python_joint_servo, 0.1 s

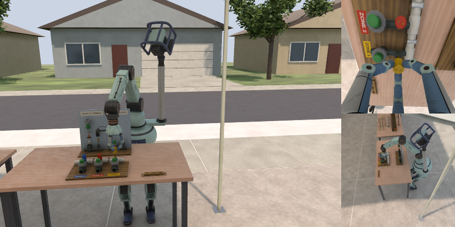R joints 12 27 88 3 54 -167, 513 -109 124, 0 0 -100, -90 44 0, 20, tips 0 -17 146, 15 10 146, -15 9 146. Torso joints 160. Base. Camera 2027 84 685, -97 9 -23, 10 100 -1
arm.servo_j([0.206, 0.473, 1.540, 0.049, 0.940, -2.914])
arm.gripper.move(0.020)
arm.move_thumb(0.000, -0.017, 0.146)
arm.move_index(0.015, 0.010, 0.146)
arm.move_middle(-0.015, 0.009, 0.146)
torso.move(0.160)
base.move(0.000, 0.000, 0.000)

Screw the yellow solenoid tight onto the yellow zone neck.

arm.servo_j([0.205, 0.472, 1.545, 0.049, 0.936, -2.913])
arm.gripper.move(0.004)
arm.move_thumb(-0.001, -0.010, 0.143)
arm.move_index(0.006, 0.003, 0.141)
arm.move_middle(-0.007, 0.004, 0.142)
